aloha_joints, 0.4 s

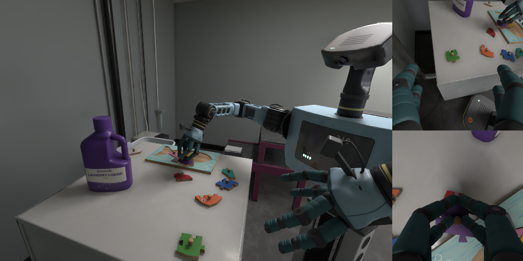R joints 104 106 -97 129 -96 66 -76, 428 -389 96, 51 10 -85, 20 -98 0, 0, tips 19 -6 131, 19 7 131, -19 13 131, -19 -13 131. L joints 45 40 -12 125 -94 93 -86, 443 114 232, 34 -69 -64, -85 -52 10, 112, tips 19 66 131, 19 -66 131, -19 -66 131, -19 66 131. Torso joints 765. Base. Camera 711 276 464, -43 -84 -33, -89 45 2
[0.791, 0.695, -0.211, 2.190, -1.644, 1.625, -1.503, 1.00, 0.019, 0.066, 0.131, 0.019, -0.066, 0.131, -0.019, -0.066, 0.131, -0.019, 0.066, 0.131, 1.811, 1.842, -1.699, 2.257, -1.681, 1.156, -1.331, 0.00, 0.019, -0.006, 0.131, 0.019, 0.007, 0.131, -0.019, 0.013, 0.131, -0.019, -0.013, 0.131, 0.765, 0.000, 0.000, 0.000]

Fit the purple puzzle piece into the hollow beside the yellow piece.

[0.791, 0.695, -0.212, 2.189, -1.645, 1.625, -1.503, 1.00, 0.019, 0.066, 0.131, 0.019, -0.066, 0.131, -0.019, -0.066, 0.131, -0.019, 0.066, 0.131, 1.876, 2.049, -1.710, 2.125, -1.369, 1.271, -2.059, 0.00, 0.019, -0.003, 0.130, 0.019, 0.004, 0.129, -0.019, 0.008, 0.129, -0.019, -0.008, 0.129, 0.765, 0.000, 0.000, 0.000]
